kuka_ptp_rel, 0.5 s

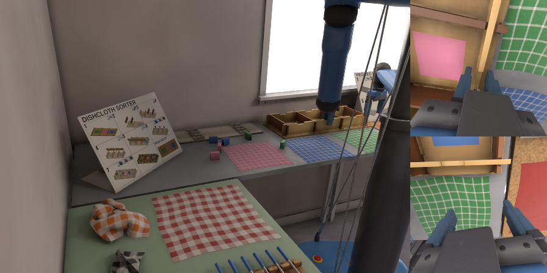R joints -8 7 106 0 -112 -22, 465 -164 112, 0 0 -100, 50 -86 0, 93. L joints -22 9 92 0 -102 -47, 463 65 56, 0 0 -100, -93 -37 0, 28. Torso joints 741. Base. Camera -1168 651 629, 92 4 -38, 4 -100 0

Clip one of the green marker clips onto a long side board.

R: PTP_REL {A1 -0.07, A2 0.00, A3 0.03, A4 -0.03, A5 -0.03, A6 0.06}
L: PTP_REL {A1 4.25, A2 -2.30, A3 12.18, A4 0.01, A5 -9.63, A6 1.93}
